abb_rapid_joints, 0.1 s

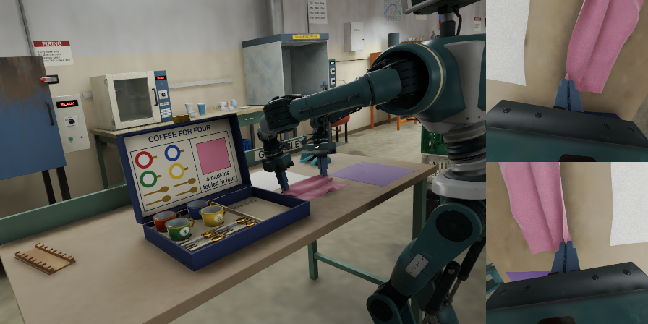R joints 81 10 -106 71 -80 68 -29, 463 13 36, -17 15 -97, 99 -2 -17, 2. L joints 75 44 -96 82 -86 75 -53, 475 229 37, -17 -15 -97, -99 1 17, 2. Torso joints 420. Base. Camera -376 1125 449, 75 -62 -24, -66 -75 -10
T_ROB_R: MoveAbsJ [80.7,9.7,-105.9,71.4,-80.0,67.6,-29.5], vmax, fine, tool0;
T_ROB_R: g_MoveTo 2.0;
T_ROB_L: MoveAbsJ [74.9,43.8,-95.5,82.1,-85.7,75.2,-53.5], vmax, fine, tool0;
T_ROB_L: g_MoveTo 2.1;
Set_torso [419.8];
Set_base [0.0,0.0,0.0];

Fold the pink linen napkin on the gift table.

T_ROB_R: MoveAbsJ [82.2,10.9,-108.9,77.3,-83.4,63.1,-24.2], vmax, fine, tool0;
T_ROB_R: g_MoveTo 0.0;
T_ROB_L: MoveAbsJ [74.4,46.6,-96.2,87.6,-89.3,71.4,-50.6], vmax, fine, tool0;
T_ROB_L: g_MoveTo 1.7;
Set_base [0.0,0.1,0.0];
